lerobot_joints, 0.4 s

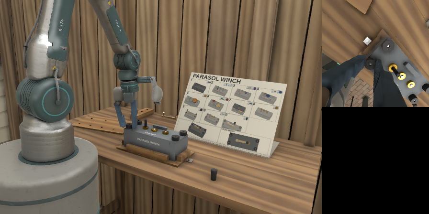R joints -3 8 142 -9 26 150, 365 -1 97, 6 -7 -100, 65 -76 9, 26. Torso joints 169. Base. Camera -322 -802 465, 70 66 -27, 70 -72 4
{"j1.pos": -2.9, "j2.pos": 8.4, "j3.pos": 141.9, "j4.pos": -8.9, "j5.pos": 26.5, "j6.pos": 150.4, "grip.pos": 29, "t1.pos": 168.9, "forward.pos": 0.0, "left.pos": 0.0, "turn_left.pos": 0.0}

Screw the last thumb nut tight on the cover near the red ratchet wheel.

{"j1.pos": -3.3, "j2.pos": 8.7, "j3.pos": 141.5, "j4.pos": -9.9, "j5.pos": 27.6, "j6.pos": 163.0, "grip.pos": 23, "t1.pos": 168.9, "forward.pos": 0.1, "left.pos": 0.0, "turn_left.pos": 0.0}
